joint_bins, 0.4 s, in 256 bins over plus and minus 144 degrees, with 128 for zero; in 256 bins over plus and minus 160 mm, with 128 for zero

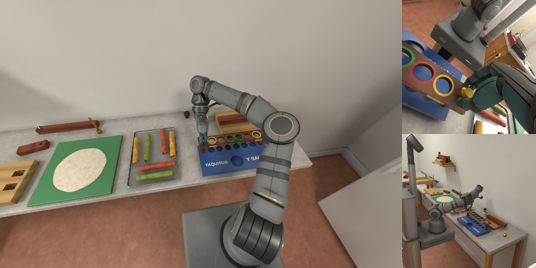R joints 39 63 82 81 -32 110 -124, 415 65 110, 0 0 -100, -98 19 0, 20, tips 12 22 104, 18 54 106, 3 55 105. Torso joints 522. Base. Head -10 50. Camera 16 145 630, 63 -11 -77, -17 -99 0

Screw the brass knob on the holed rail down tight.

144 121 129 141 139 104 153 18 128 127 128 128 129 128 128 128 128 128 128 128 128 128 128
